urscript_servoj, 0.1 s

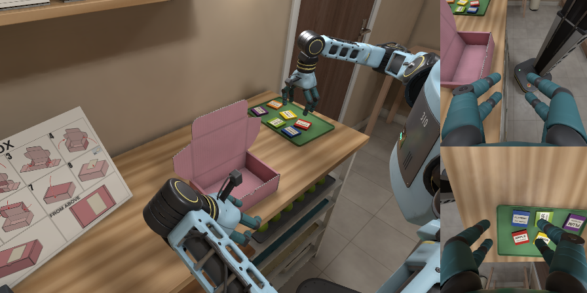R joints 25 76 -17 121 82 -104 63, 387 -351 150, 0 0 -100, 88 -47 0, 74, tips 19 -45 131, 19 45 131, -19 45 131, -19 -45 131. L joints 39 53 -28 97 110 -105 10, 409 214 166, -33 -63 -70, -89 46 0, 40, tips 19 28 131, 19 -28 131, -19 -28 131, -19 28 131. Torso joints 753. Base. Camera 309 592 659, 30 -73 -61, -93 -38 1
servoj([0.4281, 1.3179, -0.2971, 2.1145, 1.4393, -1.8081, 1.1041]) # right
rq_move(87) # right
set_thumb([0.019, -0.045, 0.131]) # right
set_index([0.019, 0.045, 0.131]) # right
set_middle([-0.019, 0.045, 0.131]) # right
set_ring([-0.019, -0.045, 0.131]) # right
servoj([0.6785, 0.9260, -0.4959, 1.6876, 1.9232, -1.8373, 0.1750]) # left
rq_move(165) # left
set_thumb([0.019, 0.028, 0.131]) # left
set_index([0.019, -0.028, 0.131]) # left
set_middle([-0.019, -0.028, 0.131]) # left
set_ring([-0.019, 0.028, 0.131]) # left
set_torso([0.753])
set_base([0.000, 0.000, 0.0000])

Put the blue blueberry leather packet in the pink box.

servoj([0.3079, 1.3528, -0.3101, 2.0566, 1.3856, -1.6712, 1.1152]) # right
rq_move(122) # right
set_thumb([0.019, -0.036, 0.130]) # right
set_index([0.019, 0.033, 0.131]) # right
set_middle([-0.019, 0.033, 0.130]) # right
set_ring([-0.019, -0.034, 0.131]) # right
servoj([0.6789, 0.9255, -0.4961, 1.6878, 1.9230, -1.8373, 0.1758]) # left
rq_move(164) # left
set_base([0.000, 0.000, 0.0002])
